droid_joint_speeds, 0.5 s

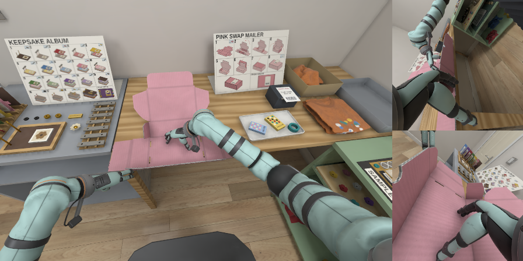R joints 46 18 -36 84 69 -76 4, 520 4 792, 2 3 -100, 47 88 4, 81, tips 12 -11 103, 18 87 105, 3 89 105. L joints -1 32 -4 125 75 -78 -30, 387 218 795, 34 2 -94, -37 92 -11, 75, tips 12 5 105, 18 -83 105, 4 -83 105. Torso joints 231. Base. Head -8 43. Camera 143 -10 1349, 62 -10 -78, -14 -99 2

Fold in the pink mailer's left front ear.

[0.00, 0.00, 0.00, 0.00, 0.00, 0.00, 0.00, 0.00, 0.000, 0.000, 0.000, 0.000, 0.000, 0.000, 0.000, 0.000, 0.000, 0.53, 0.04, -0.11, -0.48, 0.41, -0.15, 0.12, 0.07, 0.000, 0.000, 0.000, 0.000, 0.000, 0.000, 0.000, 0.000, 0.000, 0.001, 0.000, 0.000, 0.000, 0.00, 0.00]
